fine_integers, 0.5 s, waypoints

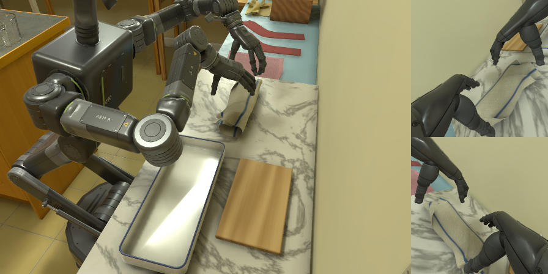R 470 100 978, 6 16 -98, 93 35 12, 96, tips 15 -12 123, 21 106 124, 4 107 125, -13 106 122, -28 104 102. L 476 249 977, 6 -16 -99, -90 42 -12, 96, tips 15 13 123, 21 -102 125, 4 -106 125, -13 -107 122, -28 -104 102. Base. Camera 644 -748 1528, -22 72 -65, 96 29 0
46987,10030,97835,-17533,-25413,-2635,9600,1491,-1224,12276,2109,10590,12415,404,10675,12515,-1279,10649,12156,-2756,10432,10221,47612,24943,97722,16522,-26117,2598,9600,1475,1258,12264,2085,-10164,12550,400,-10629,12524,-1268,-10710,12150,-2770,-10422,10228,0,0,0

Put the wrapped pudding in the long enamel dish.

48626,11088,97295,-19807,-22021,-2891,9600,1487,-1273,12360,2107,10622,12398,398,10681,12509,-1273,10655,12151,-2762,10421,10168,49024,23239,97200,18983,-22747,2778,9600,1474,1316,12311,2067,-10523,12440,380,-10592,12509,-1263,-10730,12145,-2764,-10441,10242,-1,4,2
